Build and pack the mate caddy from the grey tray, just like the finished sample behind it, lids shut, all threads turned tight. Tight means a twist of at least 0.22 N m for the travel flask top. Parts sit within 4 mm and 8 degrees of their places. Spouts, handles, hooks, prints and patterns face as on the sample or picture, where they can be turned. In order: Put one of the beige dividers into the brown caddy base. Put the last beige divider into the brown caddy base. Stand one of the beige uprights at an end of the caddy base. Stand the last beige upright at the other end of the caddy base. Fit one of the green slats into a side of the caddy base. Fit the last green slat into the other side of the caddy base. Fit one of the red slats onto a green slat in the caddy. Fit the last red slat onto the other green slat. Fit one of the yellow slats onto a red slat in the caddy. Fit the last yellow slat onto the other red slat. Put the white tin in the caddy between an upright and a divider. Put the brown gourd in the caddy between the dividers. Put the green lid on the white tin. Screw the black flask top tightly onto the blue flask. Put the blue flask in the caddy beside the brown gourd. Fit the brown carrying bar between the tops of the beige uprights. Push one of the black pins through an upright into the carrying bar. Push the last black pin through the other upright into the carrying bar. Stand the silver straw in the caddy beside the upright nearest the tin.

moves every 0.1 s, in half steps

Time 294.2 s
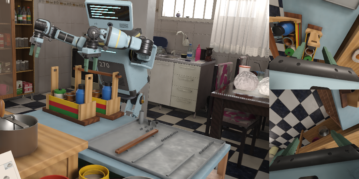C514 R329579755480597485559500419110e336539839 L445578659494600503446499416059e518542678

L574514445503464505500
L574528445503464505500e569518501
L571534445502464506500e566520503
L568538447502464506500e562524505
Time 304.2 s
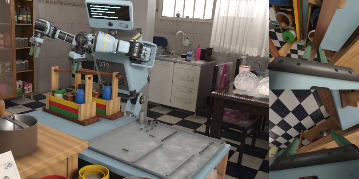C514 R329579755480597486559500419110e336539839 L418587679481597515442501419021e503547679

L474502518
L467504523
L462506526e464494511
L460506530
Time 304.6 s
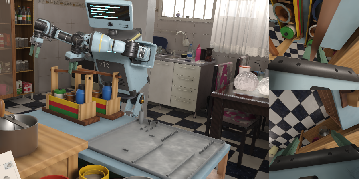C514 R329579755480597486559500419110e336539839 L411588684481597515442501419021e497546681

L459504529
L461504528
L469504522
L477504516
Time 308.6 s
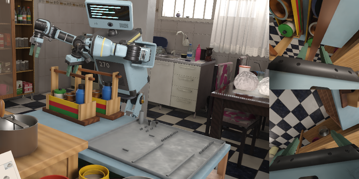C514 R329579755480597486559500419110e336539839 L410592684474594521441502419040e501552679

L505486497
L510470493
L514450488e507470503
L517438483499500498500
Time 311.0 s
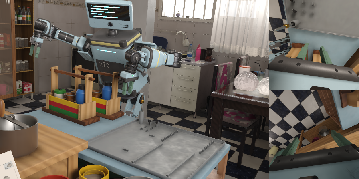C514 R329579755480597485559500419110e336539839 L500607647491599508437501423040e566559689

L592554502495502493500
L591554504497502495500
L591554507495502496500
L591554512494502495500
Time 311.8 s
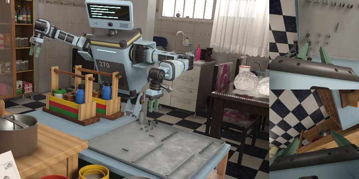C514 R329579755480597485559500419110e336539839 L538632652499600502434500425040e588563709

L543552523
L522542514499500498500
L508526504
L502508499499500498500
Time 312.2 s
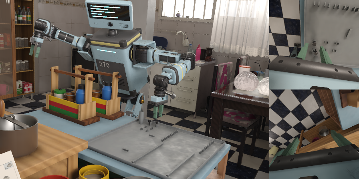C514 R329579755480597486559500419110e336539839 L545641656500600500434500425040e591563713

hold
hold
L498510501500500500494
L498522501
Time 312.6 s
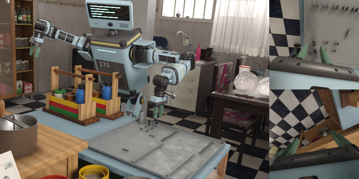C514 R329579755480597486559500419110e336539839 L545641656500600499434500425040e591563713

L498530501
L500534503
L500530503
L500520500
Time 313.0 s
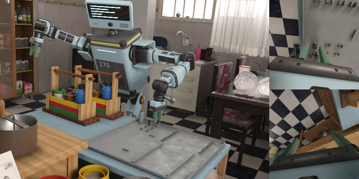C514 R329579755480597486559500419110e336539839 L544648656500600500434500425034e589564711

L500510500
L500504500
hold
hold
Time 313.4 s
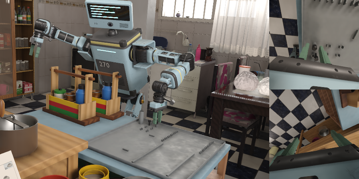C514 R329579755480597486559500419110e336539839 L544650656500600500434500425034e589564711

L500500500501500502466
hold
hold
hold
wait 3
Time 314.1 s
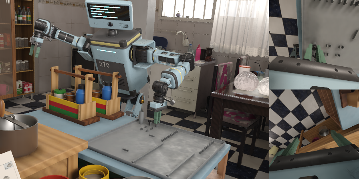C514 R329579755480597486559500419110e336539839 L544650656500600500434500425015e589564711

L500486500
L500470500
L498458497
L491450491
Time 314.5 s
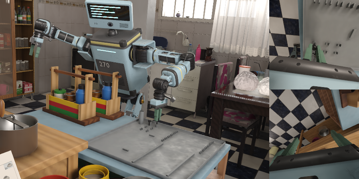C514 R329579755480597486559500419110e336539839 L544644656500600500434500425015e590563712

L477444477500498500500
L461440462
L443438454500498500500
L432438455
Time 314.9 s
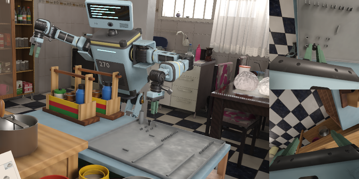C514 R329579755480597486559500419110e336539839 L536631649499600500435500424015e586563707

L424440461500498500500e453492443
L421440468
L422436472500498500500
L421438478
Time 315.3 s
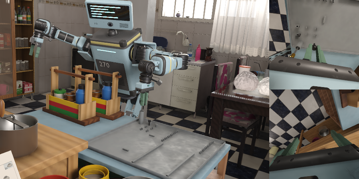C514 R329579755480597486559500419110e336539839 L522619642500600500436500423015e575561695

L417438483500498500500
L416438488500496500500
L417438493
L419440496500498500500
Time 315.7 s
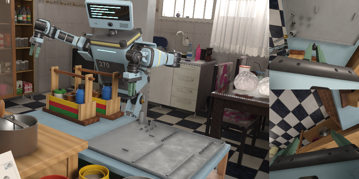C514 R329579755480597486559500419110e336539839 L501603639500600501437500422015e561558686

L417440500e436470472
L416440503500498500500
L415438508
L414442514500498500500
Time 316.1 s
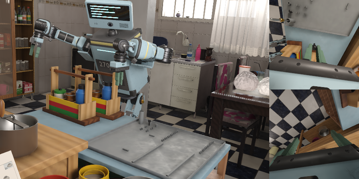C514 R329579755480597486559500419110e336539839 L483590640500600501438501421015e546551680

L415444518
L417446524500498500500e430466491
L416448530e433466496
L416454537498498501500e433472498
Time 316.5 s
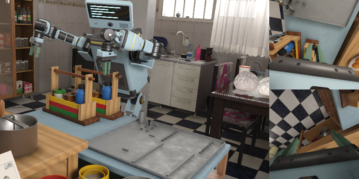C514 R329579755480597486559500419110e336539839 L465578645500600500439501420015e531544678

L421466544e440478501
L428480548501498502500e448482502
L443498545
L460516538
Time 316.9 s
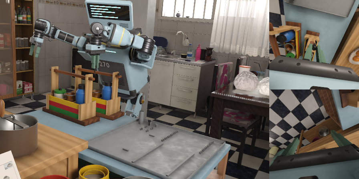C514 R329579755480597485559500419110e336539839 L449573655500600500441500420015e519541678

L477530526
L489532512500498500500
L496522505
hold
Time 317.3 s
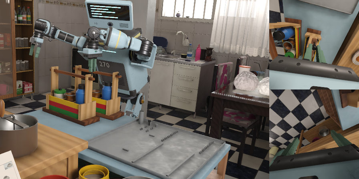C514 R329579755480597486559500419110e336539839 L446579658500600500441500419015e518543678

hold
hold
L502506499
L503510500502500499500
L503512500
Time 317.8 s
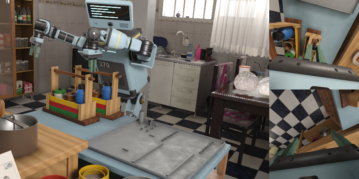C514 R329579755480597486559500419110e336539839 L446580658500600501441501419015e518544678

L500510500
L500510500
L500510500
L500512500
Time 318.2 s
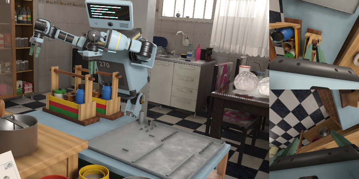C514 R329579755480597486559500419110e336539839 L446582658500600501441501419015e518545677

L500512500
L500514500
L500516500
L500514500
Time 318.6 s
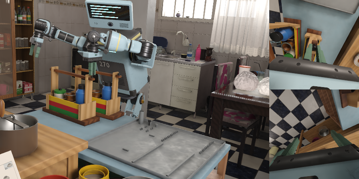C514 R329579755480597485559500419110e336539839 L446584658500600500441501419015e519546677

hold
hold
L500514500
L500520500
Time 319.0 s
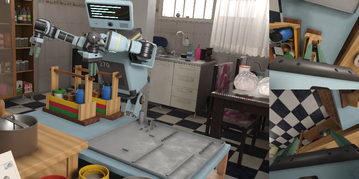C514 R329579755480597486559500419110e336539839 L446585658500600500441501419015e519546677

L500524500
L500524500
L500522500502500499500
L501522502
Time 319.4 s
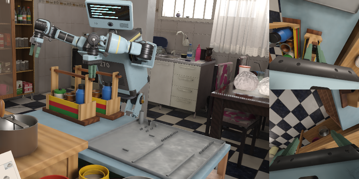C514 R329579755480597485559500419110e336539839 L446588658500600501441501419015e519548677

hold
hold
L500510500e500498500
L500504500e501492502
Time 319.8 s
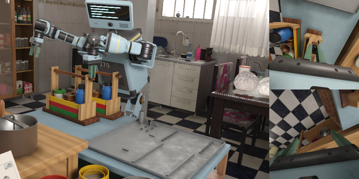C514 R329579755480597486559500419110e336539839 L446588658500600501441501419015e519548677

Le500500500
hold
hold
hold
L500502500500500500511
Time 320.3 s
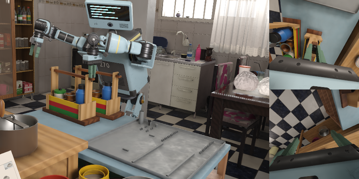C514 R329579755480597486559500419110e336539839 L446588658501600501441501419015e519547677

hold
hold
hold
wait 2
L500486500500500500508
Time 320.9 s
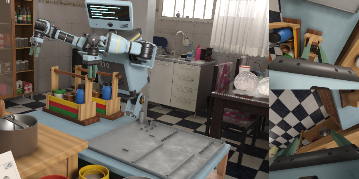C514 R329579755480597485559500419110e336539839 L446588658501600501441501419026e519547677

L500468500
L502450499501502502500
L503442498501504502500
L519454496501506502500
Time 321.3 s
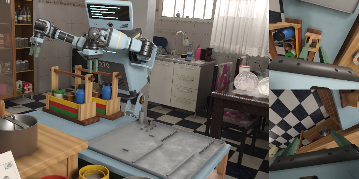C514 R329579755480597485559500419110e336539839 L447578658500600501440501420034e518544678

L538476495502508503500
L562506491505510507500e566508500
L581530490505514507500e587520502
L589548491506516505500
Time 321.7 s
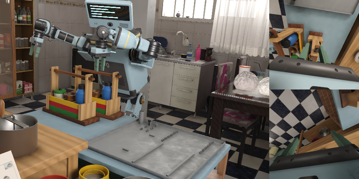C514 R329579755480597485559500419110e336539839 L459578656496600504434500425034e531545678

L589558491507516507500
L587558492507516507500
L587560492506516505500
L586562493506516505500
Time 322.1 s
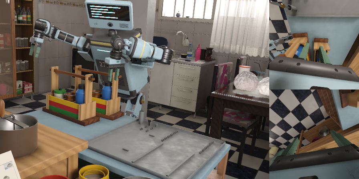C514 R329579755480597485559500419110e336539839 L478591655492599510425500434034e551554681

L585562496507516507500
L585564496507516507500e567520533
L585564496508516504500
L587564498508516504500
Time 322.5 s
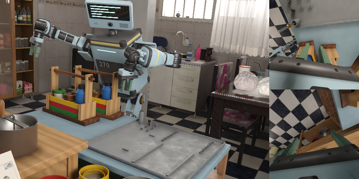C514 R329579755480597485559500419110e336539839 L497605654489598517418500443034e566560689

L588564500508516504500
L588564500508516504500
L586564501508516504500
L584566502508516504500
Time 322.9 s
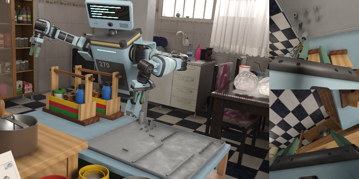C514 R329579755480597485559500419110e336539839 L516619654487596524411500454034e576563696

L583566503507516503500
L575568509507516503500
L564568514507514503500
L539560517505510504500
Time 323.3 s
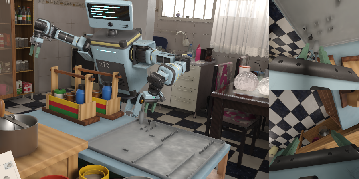C514 R329579755480597485559500419110e336539839 L532634655488594531407500464034e581566701

L517546517504508502500
L504524509
L500508503
hold
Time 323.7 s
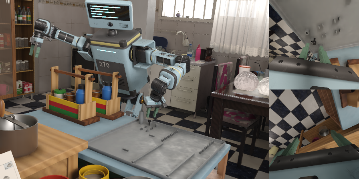C514 R329579755480597486559500419110e336539839 L534641658488594533405499468034e581566701

hold
L500508503
L497518507
L495528511
